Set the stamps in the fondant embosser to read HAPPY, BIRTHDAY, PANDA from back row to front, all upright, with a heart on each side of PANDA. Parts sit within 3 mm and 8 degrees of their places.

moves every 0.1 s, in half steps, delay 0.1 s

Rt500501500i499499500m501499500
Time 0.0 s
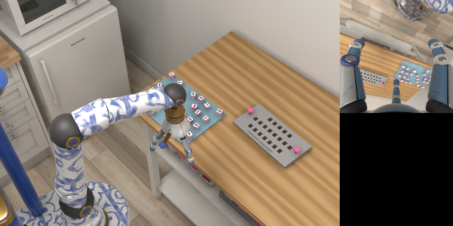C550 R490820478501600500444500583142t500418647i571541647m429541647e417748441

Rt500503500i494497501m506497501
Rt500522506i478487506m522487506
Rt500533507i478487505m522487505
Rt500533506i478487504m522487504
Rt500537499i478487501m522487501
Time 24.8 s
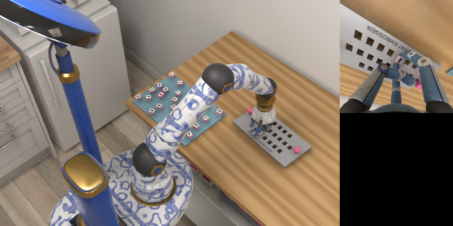C550 R573872531504600500438503578033t500529602i520512650m482510650e522755492

Ri500500498m497502499
Ri501500498m496503499
hold
Ri501500499m498501499
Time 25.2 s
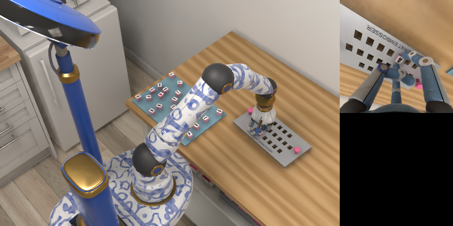C550 R573872531504600500438503578034t500529602i520512648m479511649e522755492

Rm500500498
Ri500500499
hold
R499496499
R499480499
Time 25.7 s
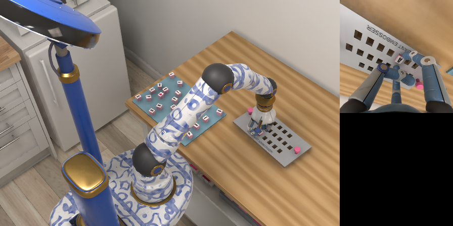C550 R573872531504600499438503578036t500529602i521512647m479512647e522755492

R500466500
R494468505500506500500
R484478512501514501500
R460488527501534501500
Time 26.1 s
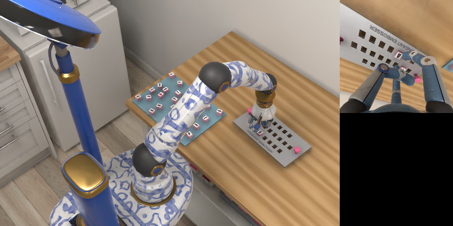C550 R572866531504600500440503580036t500529602i521512647m478512647e520753491

R436492543501556501500
R416496559503574503500e443484548
R404498566503584503500e436486551
R398502569503586503500
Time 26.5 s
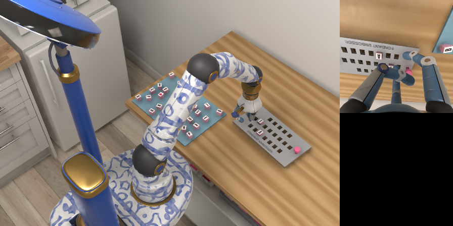C550 R557865541503600500480501598036t500529602i521512647m478512647e511749497

R400504568503586503500
R410508561501580504500
R426512552500568503500
R453512534500544503500
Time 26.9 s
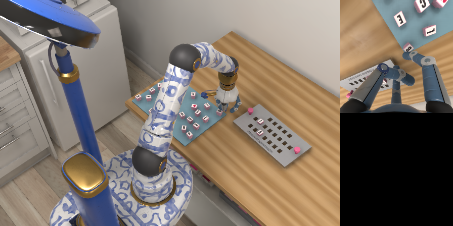C550 R537866555501600500540500592036t500529602i521512647m478512647e498748507

R473508518501524501500
R490504506
hold
hold
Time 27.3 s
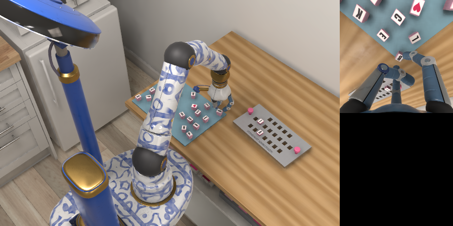C550 R531868559500600500554500584036t500529602i521512647m478512647e494749511

hold
hold
hold
R501504499
R501508499
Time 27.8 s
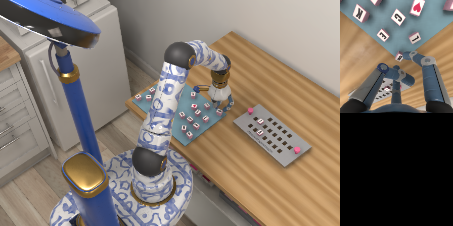C550 R531868559500600500554500584036t500529602i521512647m478512647e494749511

R500510500
R500510500
R500510500
R500512500
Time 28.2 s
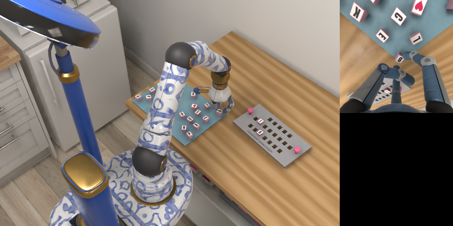C550 R531870559500600500554500584036t500529602i521512647m478512647e495750512

R500512500
R500510500
hold
hold
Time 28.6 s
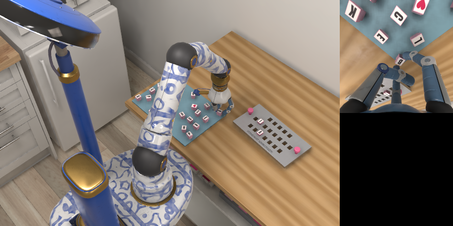C550 R531873559500600500554500584036t500529602i521512647m478512647e496752513

hold
Ri497498500m503498500
Ri495497501m505497501
hold
Ri495497501m505497501
Ri495497500m505498500
